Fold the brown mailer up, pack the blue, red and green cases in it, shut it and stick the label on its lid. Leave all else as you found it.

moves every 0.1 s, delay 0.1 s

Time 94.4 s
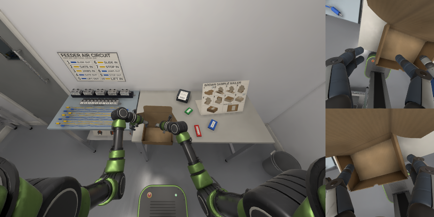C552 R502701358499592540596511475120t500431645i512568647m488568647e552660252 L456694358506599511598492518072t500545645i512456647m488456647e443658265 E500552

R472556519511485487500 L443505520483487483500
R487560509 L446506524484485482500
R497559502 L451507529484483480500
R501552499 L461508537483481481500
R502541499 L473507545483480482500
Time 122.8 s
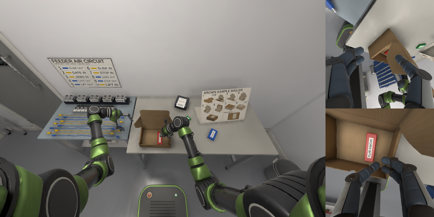C552 R499705347492598519594501533000t500493646i512511647m488509647e549658261 L434694362551585486570468564071t500545646i512456647m488456647e428651280 E500552

R419510512498484499500i500495500m500495500
R434522509498489499500i500495500
R454536506499493499500t500505498i500497499m500497499
R475549502t500510495i500494497m500493497
R489554500500498500500t500512494i500492496m500491496
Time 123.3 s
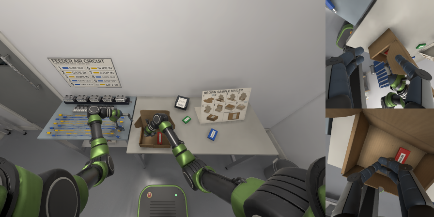C552 R476714350492599515588500547000t500496645i512506646m488505647e539653274 L434694362552585486570468564071t500545646i512456647m488456647e429651279 E500552

R497548499t500512494i500491496m500490495
R500536498t500511494i500491496m500490495
R500521499i500492496
hold
Ri500492496
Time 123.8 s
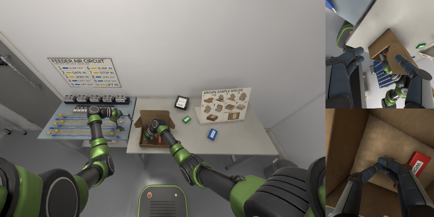C552 R474730350492599515588500548000t500498644i512504645m488504646e535651278 L434694362552585486570468564071t500545646i512456647m488456647e429651279 E500552

Rt500511494
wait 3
Rt500510494
Rt500499499i500502500m500502499
Rt500478503i500520502m500519502
Rt500465502i500534501m500533501
Rm500528501
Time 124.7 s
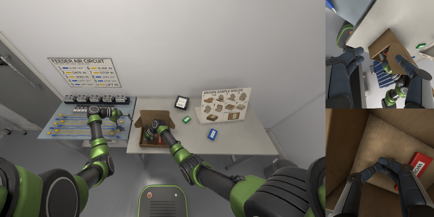C552 R474730350492599515588500548009t500488645i512514647m488513647e535651278 L434694362552585486570468564071t500545646i512456647m488456647e429651279 E500552

Rt500478499i500520499m500525499
Rm500518498
Ri500504500m500513499
Rt500498500m500502500
Rm500497501
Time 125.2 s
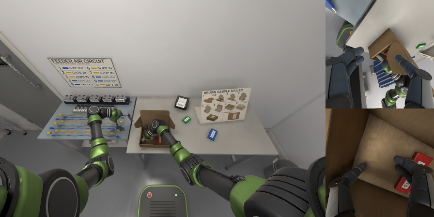C552 R474730350492599515588500548066t500459645i512539646m488544646e535651278 L434694362552585486570468564071t500545646i512456647m488456647e429651279 E500552

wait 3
Rm500499500
hold
R502499499
hold
hold
R501499499
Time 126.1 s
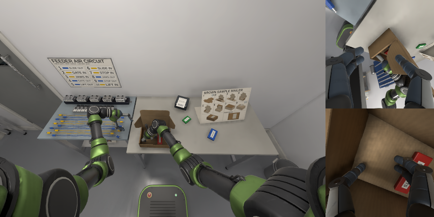C552 R474730350492599515588500548065t500459645i512540647m488541647e535651278 L434694362552585486570468564071t500545646i512456647m488456647e429651279 E500552

hold
hold
R501476499t500492500i500509500m500508500
R502453498t500491500i500510500m500509500
R506436497501501501500t500492500i500508500
R516437495501503501500
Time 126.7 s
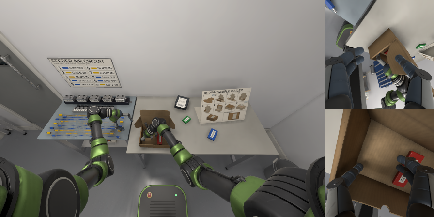C552 R474721350492598515588500548079t500452645i512548647m488547647e536652277 L434694362552585486570468564071t500545646i512456647m488456647e429651279 E500552

R536453490502508501500
R557472486503512502500
R572486485504516502500
R579492487504517502500
R580495491503518501500
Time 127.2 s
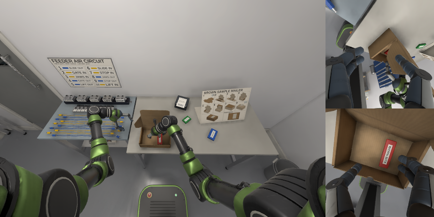C552 R492706347491598520593501536083t500449645i512549647m488549647e546657264 L434694362552585486570468564071t500545646i512456647m488456647e429651280 E500552

R580498496502518500500
R580501501501519499500
R580504506501519499500
R580507509500519499500
R580509511499519499500
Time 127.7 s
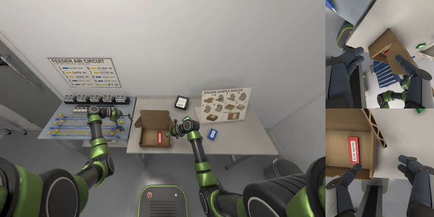C552 R524706347496597524599501511083t500449645i512549647m488549647e554660250 L434694362552585486570468564071t500545646i512456647m488456647e428651280 E500552

R579511513498519499500
R579512514498520499500
R579513514498520499500
R579513513498520499500
R579513513498520500500
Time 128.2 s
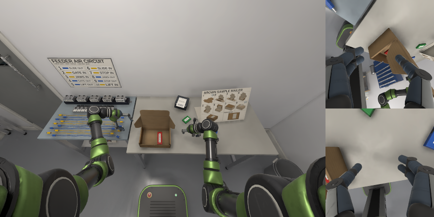C552 R559711353503598522598501481083t500449645i512549647m488549647e557659253 L434694362552585486570468564071t500545646i512456647m488456647e428651280 E500552

R579514513498520500500
R579514513498520500500
R579514512498520500500
R579514512498519500500
R574514511498518500500
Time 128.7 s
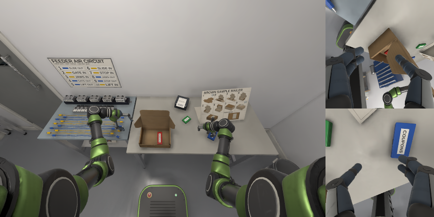C552 R591717359507598517589501455083t500449645i512549647m488549647e565657263 L433693362552585486570468564071t500545646i512456647m488456647e428651280 E500552

R553510508498513499500
R530505504
hold
hold
hold
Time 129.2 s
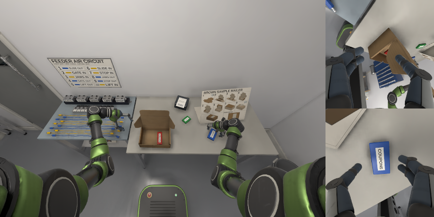C552 R604720361509599514583500445083t500449645i512549647m488549647e570655269 L433693362551585486570468564071t500545646i512456647m488456647e428651279 E500552

hold
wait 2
R499499499
R498499499
hold
hold
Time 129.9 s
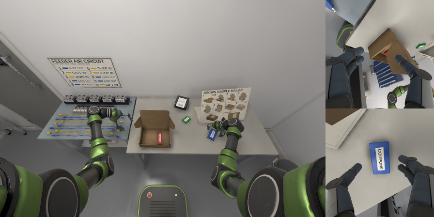C552 R604720361510598514583500445083t500449645i512549647m488549647e570655269 L433693362551585486570468564071t500545646i512456647m488456647e428651280 E500552

hold
hold
R501513500
R502526500500501500500
R502532500
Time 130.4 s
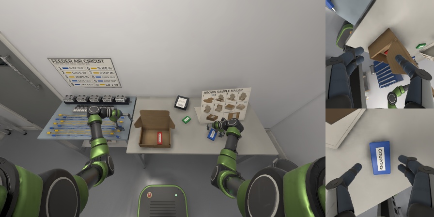C552 R604722361510599514583500445083t500449645i512549647m488549647e570655269 L433693362552585486570468564071t500545646i512456647m488456647e428651280 E500552

R501529500
R501519500
hold
hold
hold
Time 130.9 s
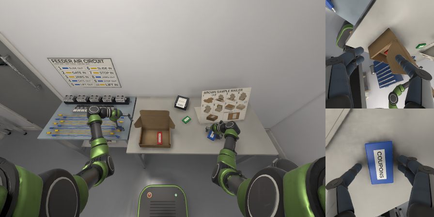C552 R605731361510599514583500444083t500449645i512549647m488549647e571654271 L433693362551585486570468564071t500545646i512456647m488456647e428651279 E500552

hold
Rt500505500i500495500m500495500
hold
Rt500505500
Rt500505500i500495500m500495500
Rt500505500i500495500m500495500
Rt500505500i500495500m500495500
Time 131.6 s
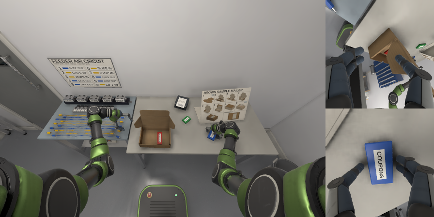C552 R605731361510599514583499444071t500456645i512543647m488545646e571654271 L433693362551585486570468564071t500545646i512456647m488456647e428651280 E500552

Rt500505500i500495500m500495500
Rt500505500i500495500m500495500
Rt500505500i500495500m500495500
Rt500505500i500495500m500495500
Rt500505500i500495500m500495500
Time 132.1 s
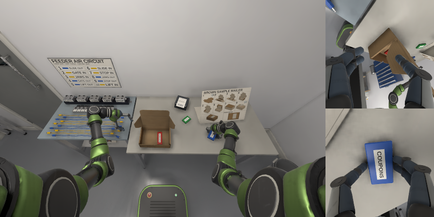C552 R605731361510599514583499444057t500464645i512536647m488539646e571654271 L433693362551585486570468564071t500545646i512456647m488456647e428651280 E500552

Rt500505500i500501500m500495500
Rt500499500i500501500m500495500
Rt500499500m500495500
Rt500506499i500494499m500496500
Rt500513497i500490498m500493499
Rt500518496i500487498m500489499
Rm500488498
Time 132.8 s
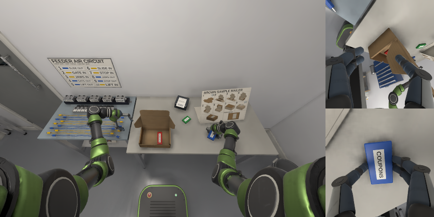C552 R605731361510599514583499444052t500466645i512535647m488535646e571654271 L433693362551585486570468564071t500545646i512456647m488456647e428651280 E500552

Ri500487498
Rm500487498
R499496499
R499480499
R494463498501499500500
R474459492501496498500
R450467485500493497500
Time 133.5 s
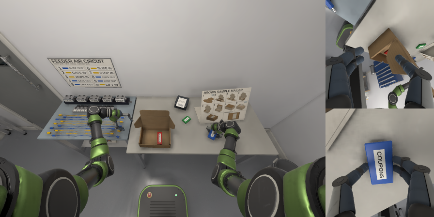C552 R604726361510598514583500444051t500468645i512535647m488535646e570655269 L433693362551585486570468564071t500545646i512456647m488456647e428651279 E500552

R430478480499491497500
R422484480499490497500
R419487481499490499500
R418488482499490500500
R418488481499489502500
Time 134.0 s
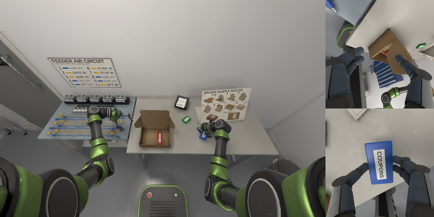C552 R579716355513598515589496454051t500468645i512535647m488535646e560659257 L434693362552585486570468564071t500545646i512456647m488456647e428651280 E500552

R418487481499489502500
R419486480499488502500
R419484480499488503500
R419484481500487503500
R418484482500486503500
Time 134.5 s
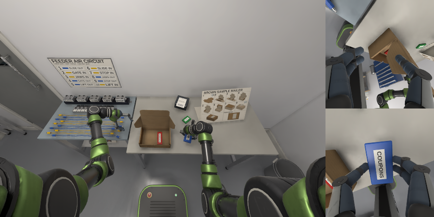C552 R542710347508598515595496471051t500468645i512535647m488535646e555660246 L434693362552585486570468564071t500545646i512456647m488456647e428651280 E500552

R418484488500485502500
R417485495501485502500
R418488507501486502500
R421494516501487503500
R436509520500490502500
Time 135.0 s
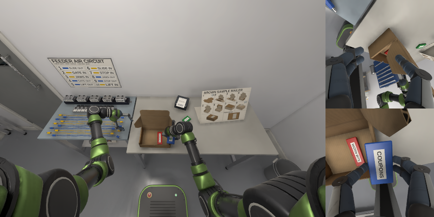C552 R512705344504598517599498488051t500468645i512535647m488535646e553660250 L434693362551585486570468564071t500545646i512456647m488456647e428651280 E500552

R455527518500493502500
R475544511
R489552505
R497548501
R501537501
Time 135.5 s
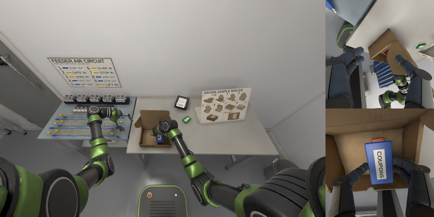C552 R494716349501599517600499498051t500468645i512535647m488535646e547658261 L434694362552585486570468564071t500545646i512456647m488456647e429651279 E500552

R502522501
R501510500
hold
hold
hold
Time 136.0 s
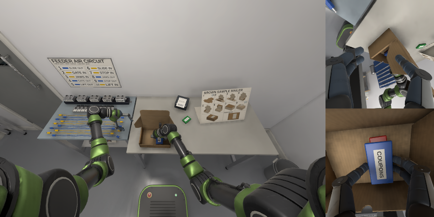C552 R493726350500598517600500498051t500468645i512535647m488535646e547658262 L434694362552585486570468564071t500545646i512456647m488456647e429651280 E500552

hold
hold
R502499499
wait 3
Rt500511498i500490498m500490498
Rt500504500i500496500m500497500
Rt500499500i500501500m500501500
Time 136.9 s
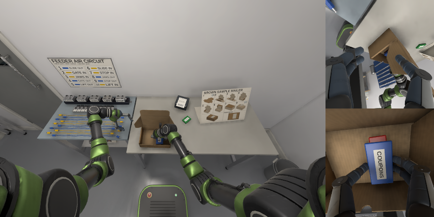C552 R494726350500598517600500498051t500467645i512535647m488535646e547658262 L434694362552585486570468564071t500545646i512456647m488456647e429651280 E500552

Rt500498500i500502500m500502500
Rt500497500i500503500m500503500
Rt500496500i500504500m500504500
Rt500493500i500505500m500505500
Ri500503500m500503500
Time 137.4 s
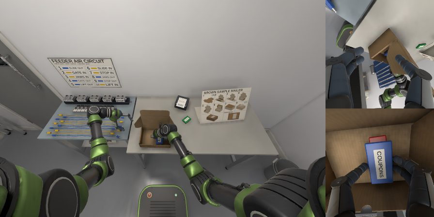C552 R494726350500598517600500498058t500464645i512538647m488539647e547658262 L434694362552585486570468564071t500545646i512456647m488456647e429651280 E500552

Rm500501500
hold
hold
hold
R501475499t500492500i500508500m500508500
R502452498t500483500i500517500m500517500
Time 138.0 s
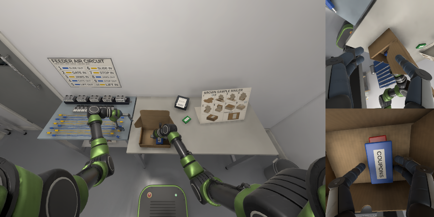C552 R494725350500599517600500498069t500456645i512543647m488543647e547658262 L434694362552585486570468564071t500545646i512456647m488456647e429651280 E500552

R505435494503498498500t500483500i500517500m500517500
R510436487506496494500
R524451478512490487500
R538467473519484480500
R550480478522479476500
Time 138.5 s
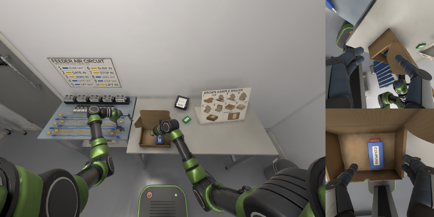C552 R498704346507596526600492504102t500440645i512559647m488559647e549659257 L434694362552585486570468564071t500545646i512456647m488456647e429651280 E500552

R554485488523475474500
R553488501521472474500
R550490510519470474500
R544493517516468474500
R539496520513467474500
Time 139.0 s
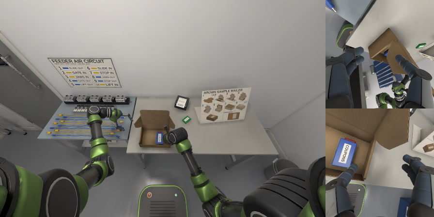C552 R519698345521578559583453531103t500440645i512559647m488559647e557660241 L434693363552585486570468564071t500545646i512456647m488456647e428651280 E500552

R533499523511466475500
R529502523509465475500
R524504524507464475500
R520507525505464475500
R516509525503463476500
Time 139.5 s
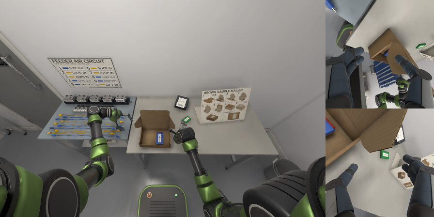C552 R531698356511561578539425553103t500440645i512559647m488559647e557660239 L434693362552585486570468564071t500545646i512456647m488456647e428651280 E500552

R514511524501463476500
R512513523500463476500
R511514522499463476500
R509515522498463477500
R509515521497463477500
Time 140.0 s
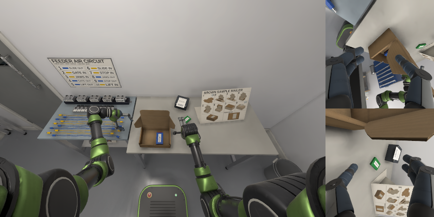C552 R537704367487561578476421557103t500440645i512559647m488559647e555660248 L434694362552585486570468564071t500545646i512456647m488456647e428651280 E500552

R509516520496463477500
R509516520495463477500
R509516520494463477500
R510515520494463477500
R510514520493463477500
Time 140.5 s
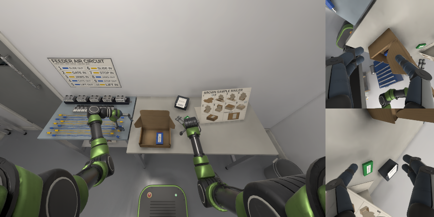C552 R540711375471573562428441535103t500440645i512559647m488559647e553658261 L434694362552585486570468564071t500545646i512456647m488456647e428651280 E500552

R511513521493463477500
R513512521493463477500
R514511522493463478500
R515509523493463478500
R516508524493463478500
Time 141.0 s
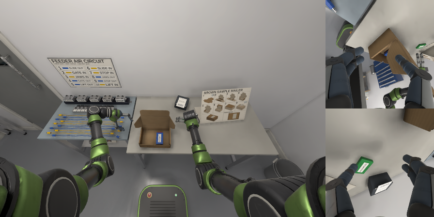C552 R544716383469586540406467499103t500440645i512559647m488559647e553655273 L434694362552585486570468564071t500545646i512456647m488456647e428651279 E500552

R518506525494462478500
R520505526494462478500
R521504528495462478500
R521503528496464480500
R516502520497474485500
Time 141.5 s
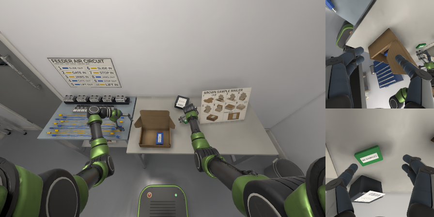C552 R552719393482597518414493450103t500440645i512559647m488559647e552649288 L434694362552585486570468564071t500545646i512456647m488456647e428651279 E500552

hold
hold
hold
hold
R500499499
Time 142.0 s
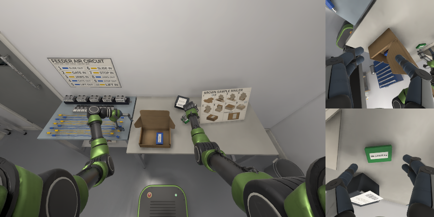C552 R555720397489599513423500436103t500440645i512559647m488559647e552645294 L434693362552585486570468564071t500545646i512456647m488456647e428651279 E500552

R501505500
R503514502500499501500
R503521503
R503522502
R502520501501499500500
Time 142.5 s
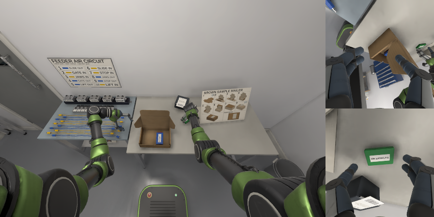C552 R555724398488599513424499435103t500440645i512559647m488559647e553644296 L434694362552585486570468564071t500545646i512456647m488456647e428651279 E500552

R502518499
R501514499
hold
hold
hold
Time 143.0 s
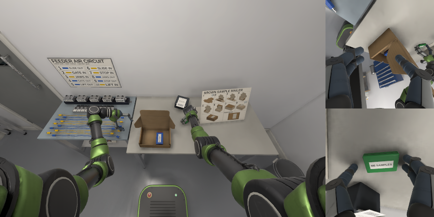C552 R556731398489598513424500435103t500440645i512559647m488559647e553641300 L434693362552585486570468564071t500545646i512456647m488456647e428651279 E500552

hold
Rt500504500i500497500m500496500
Rt500505500i500496500
Rt500505500m500496500
Rt500505500i500496500m500495500
Rt500505500i500495500
Rt500505500i500495500m500495500
Rt500505500i500495500m500495500
Rt500505500i500495500m500495500
Rt500505500i500495500m500495500
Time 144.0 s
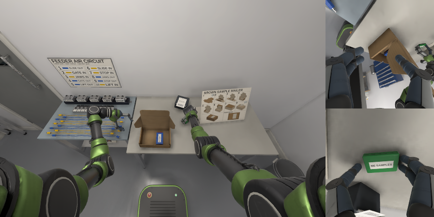C552 R556731398488598513424500435085t500450645i512553646m488550647e553641300 L434694362552585486570468564071t500545646i512456647m488456647e428651279 E500552

Rt500505500i500495500m500495500
Rt500505500i500495500m500495500
Rt500505500i500494500m500495500
Rt500501500m500500499
Ri500494500m500501500
Rt500503500i500498500m500498500
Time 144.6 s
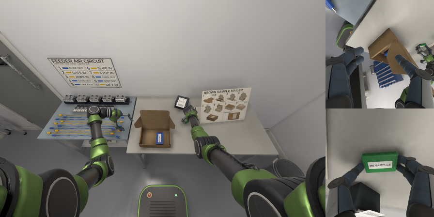C552 R556731398488598513424500435073t500456645i512546646m488545646e553641300 L434694362552585486570468564071t500545646i512456647m488456647e428651279 E500552

Rt500510499i500493500m500492500
Rt500516498i500489500m500488500
Rt500517498i500487500m500487500
Rt500517498i500485499m500486499
Rm500485499
hold
R500490499
R500472498
R496461487501499499500
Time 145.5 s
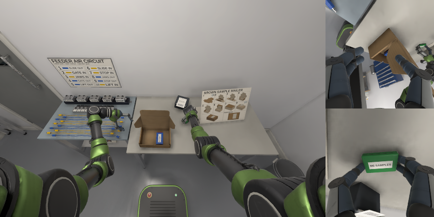C552 R556730398489598513424500435070t500458645i512545646m488545647e553642298 L434694362552585486570468564071t500545646i512456647m488456647e428651279 E500552

R488462466501498498500
R480469446502497498500
R475474433502496497500
R473474429502495497500
R471472429502495497500
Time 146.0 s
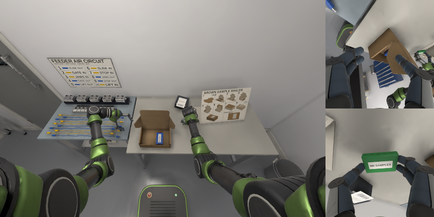C552 R551717385491598515426503433070t500458645i512545646m488545647e552653279 L434693362552585486570468564071t500545646i512456647m488456647e428651279 E500552

R470470431501494497500
R469468433501493497500
R468467435501492497500
R465466436501492498500
R459468440500492499500
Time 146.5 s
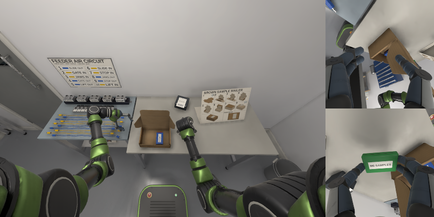C552 R538705358494598518432509427070t500458645i512545646m488545647e553660252 L434694362552585486570468564071t500545646i512456647m488456647e428651280 E500552

R450473447500492500500
R441483460500492501500
R433496477499492502500
R428508494498493503500
R426516508497495504500
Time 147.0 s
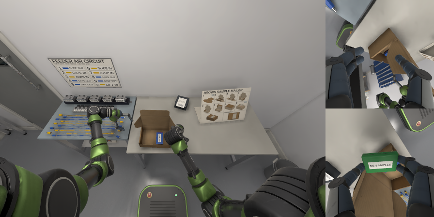C552 R518695339493598518441510420070t500458645i512545646m488545647e556660243 L434693363552585486570468564071t500545646i512456647m488456647e428651280 E500552

R426520518497496504500
R428521525497496504500
R431521530497497503500
R433519534496497503500
R443525531496497502500
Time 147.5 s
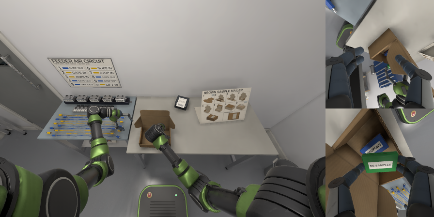C552 R488703346488598513446505416070t500458645i512545646m488545647e542658259 L434694362551585486570468564071t500545646i512456647m488456647e429651280 E500552

R461537522497498502500
R479548512
R492554504
R498549500
R501539498
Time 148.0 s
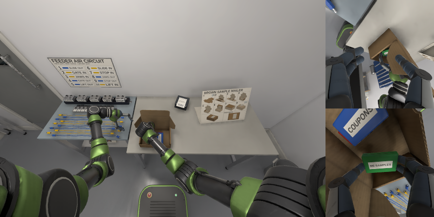C552 R472721355486599509448500415070t500458645i512545646m488545647e529651272 L434694362552585486570468564071t500545646i512456647m488456647e429651279 E500552

R501525499
R501514499
hold
hold
hold
